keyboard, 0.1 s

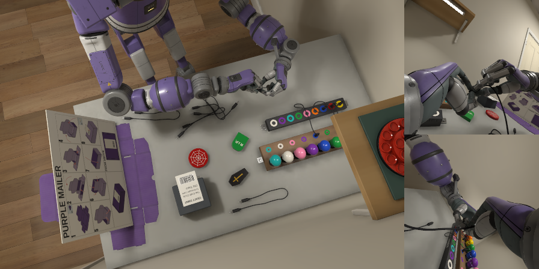R 211 1022 420, 71 68 -19, 67 -56 48, 0, tips 15 38 125, 16 57 126, 6 44 67, -10 40 59. L 222 1036 409, -78 29 -56, -34 55 76, 0, tips 18 -36 107, 19 -56 108, 7 -45 63, -10 -43 56. Base. Camera 1181, 1 97 23, 100 -1 0

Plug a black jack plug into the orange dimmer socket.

L> thumb -1 1 0 index 0 -2 0
